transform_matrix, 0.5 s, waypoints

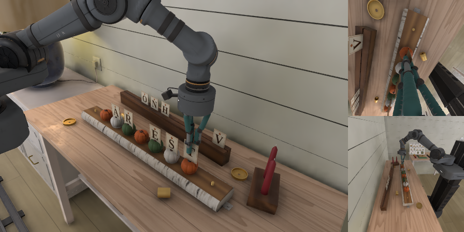R 497 -333 132, 0 1 -100, -51 -86 -1, 7. Base. Camera 21 -674 570, 66 58 -49, 67 -74 3
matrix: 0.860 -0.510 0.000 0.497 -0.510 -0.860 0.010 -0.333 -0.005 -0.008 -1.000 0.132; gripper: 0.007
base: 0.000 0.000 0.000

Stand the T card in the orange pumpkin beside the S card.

matrix: 0.860 -0.509 0.000 0.496 -0.509 -0.860 0.009 -0.333 -0.005 -0.008 -1.000 0.126
